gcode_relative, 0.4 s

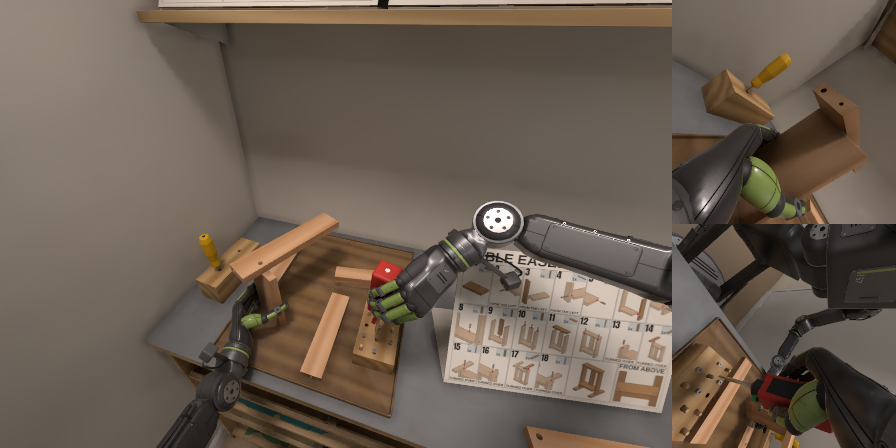R 389 -180 218, 50 49 -71, -75 65 -8, 36, tips 15 22 124, 21 73 126, 4 72 125, -13 70 122, -27 69 109. L 558 40 82, 49 -87 10, -87 -49 0, 82, tips 15 1 124, 21 -104 125, 3 -89 126, -12 -93 122, -28 -101 104. Base. Head -13 38. Camera 107 -21 636, 77 -17 -61, -22 -98 0

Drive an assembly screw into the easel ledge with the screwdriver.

T1 G91 G1 X4.2 Y4.3 Z-1.9 A-0.5 B0.2 C0.0 S21.1
T2 G91 G1 X0.0 Y0.0 Z0.0 A0.0 B0.0 C0.0 S66.8
